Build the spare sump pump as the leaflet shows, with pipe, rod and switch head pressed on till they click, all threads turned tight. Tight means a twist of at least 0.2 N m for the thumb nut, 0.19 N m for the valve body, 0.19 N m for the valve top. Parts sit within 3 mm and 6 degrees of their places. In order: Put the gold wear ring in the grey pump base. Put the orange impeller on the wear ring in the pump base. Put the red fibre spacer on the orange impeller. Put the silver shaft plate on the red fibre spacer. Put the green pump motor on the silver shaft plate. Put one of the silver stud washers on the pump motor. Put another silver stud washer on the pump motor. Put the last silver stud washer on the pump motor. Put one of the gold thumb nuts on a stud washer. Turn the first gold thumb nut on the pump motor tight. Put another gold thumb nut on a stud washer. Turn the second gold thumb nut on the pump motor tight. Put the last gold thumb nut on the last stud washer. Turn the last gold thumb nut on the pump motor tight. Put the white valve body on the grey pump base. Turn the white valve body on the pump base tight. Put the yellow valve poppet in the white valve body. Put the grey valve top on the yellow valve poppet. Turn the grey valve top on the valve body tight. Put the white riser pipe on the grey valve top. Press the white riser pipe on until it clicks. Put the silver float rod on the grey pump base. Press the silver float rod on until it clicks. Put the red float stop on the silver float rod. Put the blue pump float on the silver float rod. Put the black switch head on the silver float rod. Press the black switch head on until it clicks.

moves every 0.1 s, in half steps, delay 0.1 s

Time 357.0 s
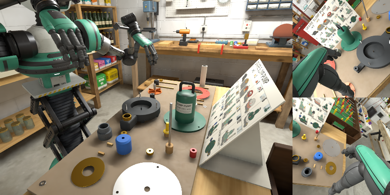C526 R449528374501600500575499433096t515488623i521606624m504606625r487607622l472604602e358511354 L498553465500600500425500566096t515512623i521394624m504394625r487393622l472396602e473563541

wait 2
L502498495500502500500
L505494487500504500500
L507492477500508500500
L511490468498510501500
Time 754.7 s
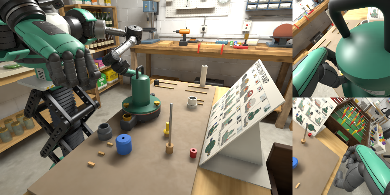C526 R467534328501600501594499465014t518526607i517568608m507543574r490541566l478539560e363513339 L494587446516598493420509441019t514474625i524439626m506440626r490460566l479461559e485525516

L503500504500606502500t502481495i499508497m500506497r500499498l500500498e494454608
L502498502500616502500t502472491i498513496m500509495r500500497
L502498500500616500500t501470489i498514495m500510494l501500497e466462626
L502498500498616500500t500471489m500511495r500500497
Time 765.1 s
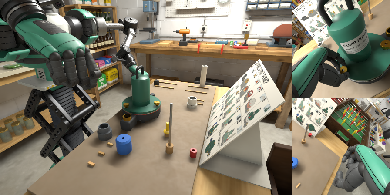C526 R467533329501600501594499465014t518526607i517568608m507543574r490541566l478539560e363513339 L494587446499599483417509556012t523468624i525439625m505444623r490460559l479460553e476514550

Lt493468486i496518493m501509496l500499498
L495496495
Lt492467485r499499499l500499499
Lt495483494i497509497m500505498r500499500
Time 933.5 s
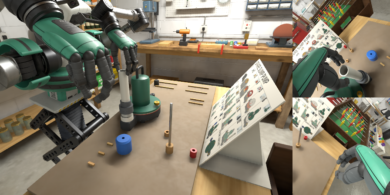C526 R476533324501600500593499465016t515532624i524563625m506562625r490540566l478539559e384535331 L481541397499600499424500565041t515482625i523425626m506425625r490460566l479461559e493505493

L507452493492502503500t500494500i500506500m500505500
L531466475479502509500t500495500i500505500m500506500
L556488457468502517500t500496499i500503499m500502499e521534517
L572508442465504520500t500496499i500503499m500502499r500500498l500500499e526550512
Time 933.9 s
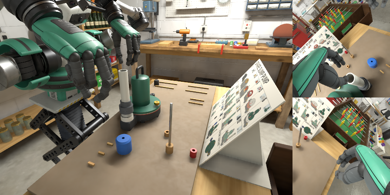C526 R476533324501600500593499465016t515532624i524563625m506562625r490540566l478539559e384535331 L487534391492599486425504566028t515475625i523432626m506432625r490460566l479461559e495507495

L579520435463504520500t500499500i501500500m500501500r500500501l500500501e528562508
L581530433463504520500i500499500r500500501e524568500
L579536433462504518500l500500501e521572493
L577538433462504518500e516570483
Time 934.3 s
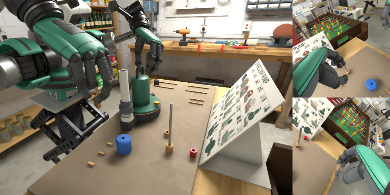C526 R476533324501600500593499465016t515532624i524563625m506562625r490540566l478539559e384535331 L504539376478589461426511566026t515474625i524433625m506432625r490460566l479461560e500521494

L575544436463504520500e511572478
L568548441467502519500e505572477
L557552451470502517500e500568476
L535546466478502512500
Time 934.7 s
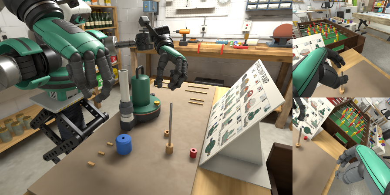C526 R476533324501600500593499465016t515532624i524563625m506562625r490540566l478539559e384535331 L519549363466574442426517565026t515474625i523432625m506432625r490460566l478461560e501536489

L518534483487500506500
L505518495
L500506500
L498500500498500500500
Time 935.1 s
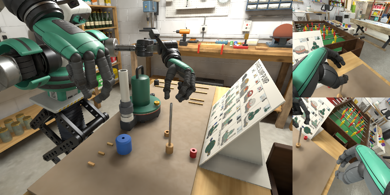C526 R476533324501600500593499465016t515532624i524563625m506562625r490540566l478539559e384535331 L522554361464569438425518564026t515474625i523432625m506432625r490460566l478461560e501541488

hold
hold
L498510498500498500500
L498520498
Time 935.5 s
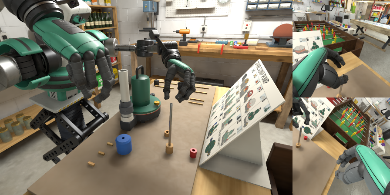C526 R476533324501600500593499465016t515532624i524563625m506562625r490540566l478539559e384535331 L522554361464569437425519564026t515474625i523432625m506432625r490460566l478461560e501541488

L498532500500500502500
L498538500
L498534500
L500524500
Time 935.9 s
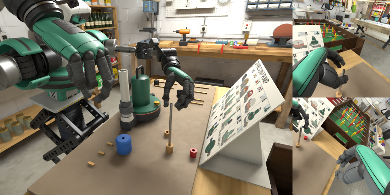C526 R476533324501600500593499465016t515532624i524563625m506562625r490540566l478539559e384535331 L521562361463568437425518563026t515474625i523432625m506432625r490460566l478461560e501545489

L500514500
hold
hold
Lt500496500i500502500m500503500
Lt500494500i500504500m500505500
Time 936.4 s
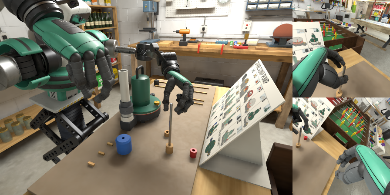C526 R476533324501600500593499465016t515532624i524563625m506562625r490540566l478539559e384535331 L521564361463568437425518563026t515474625i523432625m506433625r490460566l478461560e501546489

Lm500505500
Lt500495500i500504500m500506500
Lt500495500i500504500m500506500
Lt500495500m500506500
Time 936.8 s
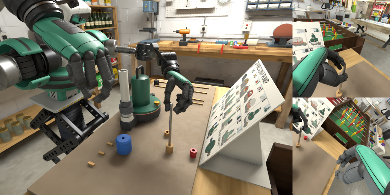C526 R476533324501600500593499465016t515532624i524563625m506562625r490540566l478539559e384535331 L521564361463568437425518563014t515467625i523437625m506439626r490460566l478461560e501546489

Lt500495500i500504501m500506500
Lt500495500i500504501m500506500
Lt500495500i500505500m500506500
Lt500500499i500507499m500501499
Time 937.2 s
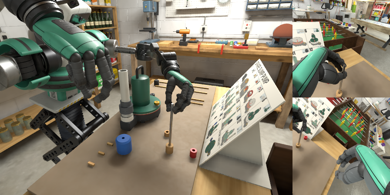C526 R476533324501600500593499465016t515532624i524563625m506562625r490540566l478539559e384535331 L521564361463568437425518563004t515463625i523441626m507445626r490460566l478461560e501546489

Lt500496499i500503499m500503499
Lt501490497i499504499m499504498r500500499l501500499
Lt501484495i499505498m499506497r500500497l501500497
Lt501486495
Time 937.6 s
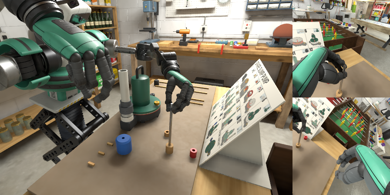C526 R476533324501600500593499465016t515532624i524563625m506562625r490540566l478539559e384535331 L521564361463568437425518563002t515462625i524443626m506447626r490460566l479461559e501546489

Lt501487496r500500497l501500497
Lt501488496r500500497l501500497
Lr500500497
hold
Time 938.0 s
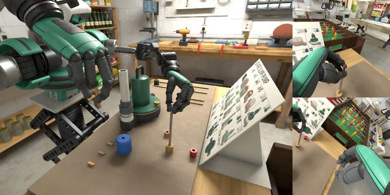C526 R476533324501600500593499465016t515532624i524563625m506562625r490540566l478539559e384535331 L521564361463568437425518563001t515461625i524443626m506447626r491460562l480461556e501546489

Lr500500497l500500498
hold
L500490500
L500478500i498507498r499499498l500499498
L500464500
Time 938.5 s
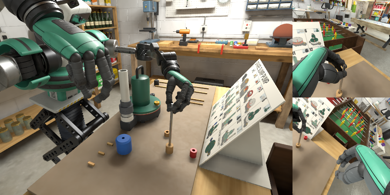C526 R476533324501600500593499465016t515532624i524563625m506562625r490540566l478539559e384535331 L521563361463568437425518563001t515461625i524443626m506447626r491460559l479461553e501545488

L498458502e502476500
L498464502t501487496i499508497r500499499l500499499e502478500
L500472500t501485495m500507497e500486500
L500486500t501484494i498508496r500498499
